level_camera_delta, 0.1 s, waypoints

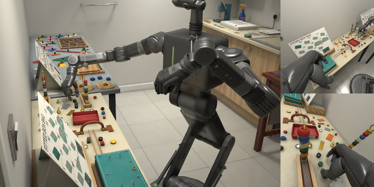R -393 776 1686, 23 97 -11, -44 0 -90, 29, tips 15 17 124, 15 77 126, 6 43 74, -10 41 66, -22 39 60. L 103 451 1041, 0 92 39, 100 -2 6, 29, tips 15 -16 124, 15 -78 125, 6 -44 74, -10 -41 66, -22 -39 59. Base. Camera 826, 0 41 91, 100 -1 0

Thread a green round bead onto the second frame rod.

R500500500500501500499t500500500m500500500l500500500 L500500500500501499501t500500500i500500500m500500500r500500500l500500500 B500500501
